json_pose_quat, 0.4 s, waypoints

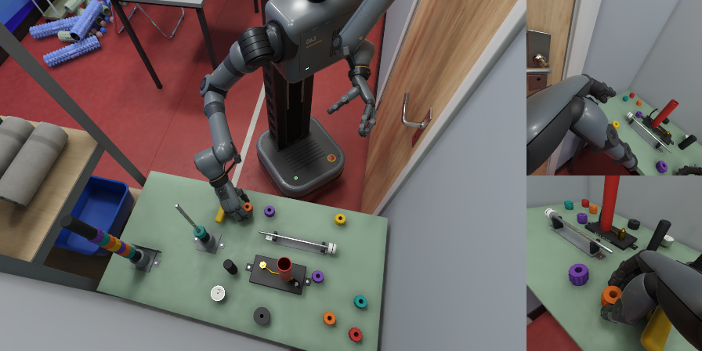R 372 -473 27, 18 39 -91, 91 -41 0, 33, tips 17 21 124, 26 71 125, 6 71 125, -13 40 67. L 380 -99 265, 24 -83 -50, -97 -26 -3, 96, tips 17 13 122, 29 -106 124, 6 -107 125, -18 -107 121. Base. Camera 787 -549 1051, -43 16 -89, 49 87 -8
{"right": {"position": [0.372, -0.473, 0.027], "rotation": [0.117, -0.819, -0.530, -0.184], "gripper": 0.033, "thumb": [0.017, 0.021, 0.124], "index": [0.026, 0.071, 0.125], "middle": [0.006, 0.071, 0.125], "ring": [-0.013, 0.040, 0.067]}, "left": {"position": [0.380, -0.099, 0.265], "rotation": [0.294, 0.682, -0.533, 0.405], "gripper": 0.096, "thumb": [0.017, 0.013, 0.122], "index": [0.029, -0.106, 0.124], "middle": [0.006, -0.107, 0.125], "ring": [-0.018, -0.107, 0.121]}, "base": [0.000, 0.000, 0.000]}

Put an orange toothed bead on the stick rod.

{"right": {"position": [0.372, -0.474, 0.034], "rotation": [0.116, -0.822, -0.527, -0.184], "gripper": 0.016, "thumb": [0.018, 0.040, 0.120], "index": [0.025, 0.062, 0.123], "middle": [0.006, 0.062, 0.122], "ring": [-0.013, 0.040, 0.062]}, "left": {"position": [0.381, -0.099, 0.265]}}
